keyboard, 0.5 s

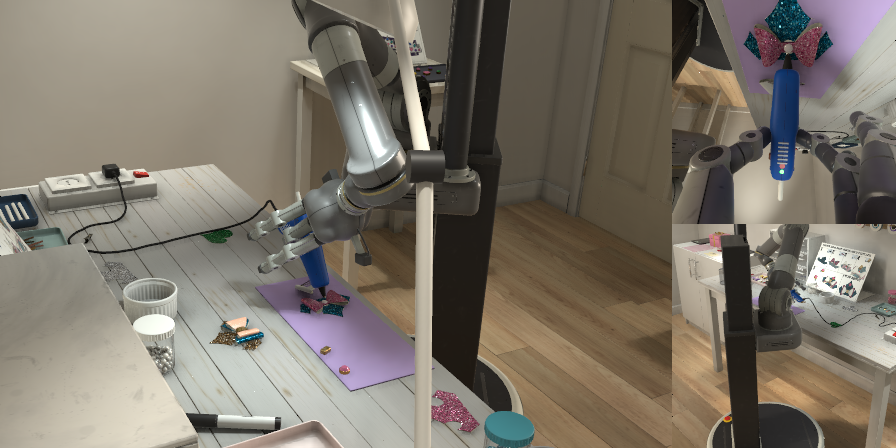R -21 623 1377, -38 69 61, -85 0 -53, 28, tips 0 -27 175, 30 95 177, 0 24 178, -30 95 176. Base. Camera 1478, 2 39 92, 100 -4 0

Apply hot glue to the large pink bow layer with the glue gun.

> a57 r15 w29 k9 e16 l4 x15
